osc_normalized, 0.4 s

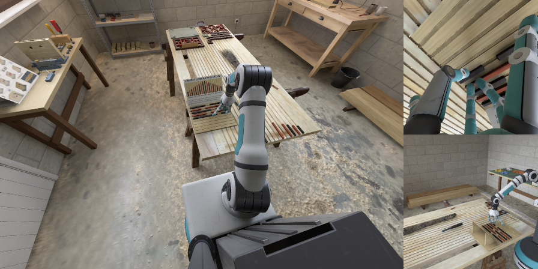R 663 -197 794, 0 1 -100, 100 0 0, 21, tips 0 -19 147, 111 -36 131, 11 15 147, -11 15 146, -113 -37 129. Base. Head -15 56. Camera 12 167 1538, 54 -14 -83, -26 -97 0

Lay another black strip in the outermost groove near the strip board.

[-0.004, 0.001, -0.104, 0.000, 0.000, 0.000, 0.74, 0.000, 0.000, 0.000, 0.000, 0.000, 0.000, 0.000, 0.000, 0.000, 0.000, 0.000, 0.000, 0.000, 0.000, 0.000, 0.000, 0.000, 0.000, 0.000, 0.000]
